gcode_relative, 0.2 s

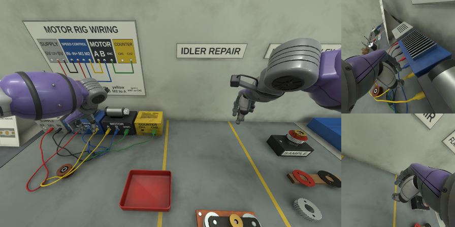R 456 -309 193, 0 0 -100, 87 -50 0, 26, tips 15 26 124, 23 67 125, 6 67 125, -10 40 66. L 613 277 79, 1 0 -100, -17 -99 0, 26, tips 15 -26 124, 24 -67 125, 6 -67 125, -10 -40 66. Base. Camera 183 -16 445, 79 -15 -59, -18 -98 0

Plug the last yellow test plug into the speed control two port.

T1 G91 G1 X0.0 Y0.0 Z0.0 A0.0 B0.0 C0.0 S26.2
T2 G91 G1 X-35.3 Y7.6 Z20.5 A0.1 B-0.2 C-3.0 S26.0
